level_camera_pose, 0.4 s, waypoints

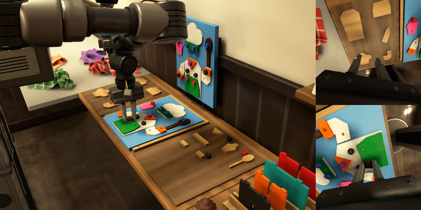R -139 566 962, -1 100 0, -92 0 -40, 23. L -220 458 1225, 0 100 0, 6 0 -100, 41. Base. Camera 607, -3 48 88, 100 6 0
R465641491499600500408500460023 L445615556500600500506500400041 B500500500

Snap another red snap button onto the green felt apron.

R465638491
